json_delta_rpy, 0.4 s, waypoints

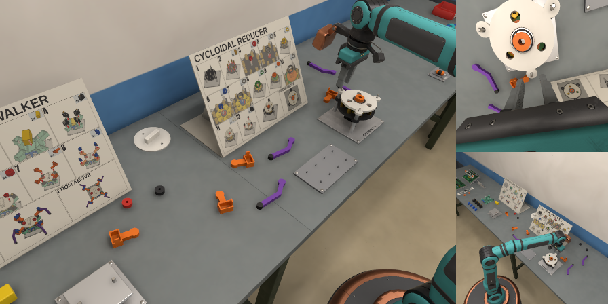R 687 -44 124, 4 1 -100, -30 95 0, 31. Base. Camera -38 772 741, 63 -36 -69, -43 -90 7

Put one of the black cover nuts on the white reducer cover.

{"arm": {"position": {"x": 64.2, "y": -8.5, "z": 24.3}, "rotation": {"roll": 0.0, "pitch": 0.1, "yaw": -15.9}}}
